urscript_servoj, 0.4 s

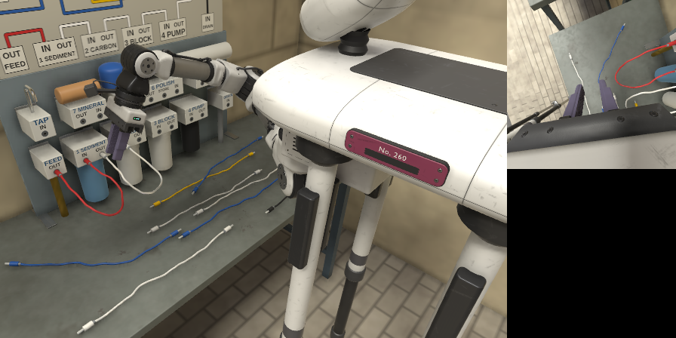R joints 32 101 -63 114 110 -84 6, 607 269 378, 6 42 -91, 99 -13 0, 28. Torso joints 620. Base. Camera -154 637 855, 54 -63 -55, -74 -67 3
servoj([0.5585, 1.7711, -1.0928, 1.9848, 1.9211, -1.4733, 0.0996])
rq_move(189)
set_torso([0.620])
set_base([0.000, 0.000, 0.0000])

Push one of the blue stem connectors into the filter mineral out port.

servoj([0.7640, 1.5441, -1.1111, 2.0356, 1.9298, -1.5835, -0.3646])
set_base([0.000, 0.000, 0.0001])
